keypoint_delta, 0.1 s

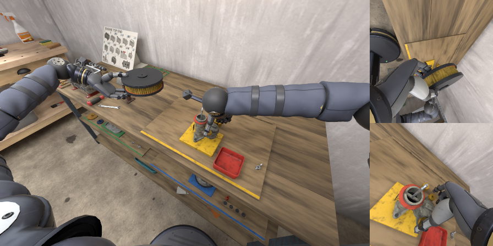R 127 416 388, 0 100 0, 54 0 84, 77, tips 25 -18 121, 15 103 125, 7 44 74, -10 40 66, -21 39 60. L -230 283 506, 98 -17 10, -17 -99 -2, 42, tips 15 -19 124, 21 -76 125, 4 -76 125, -13 -75 122, -28 -73 110. Base. Camera 539, 0 72 69, 100 0 0

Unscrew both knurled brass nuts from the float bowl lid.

R517499502507500510494499491t484512504i500499500m500500500r500500500l500500500 L503499500502513499497484499t500479495i500513498m500509498r500503500l500501500 B500500500
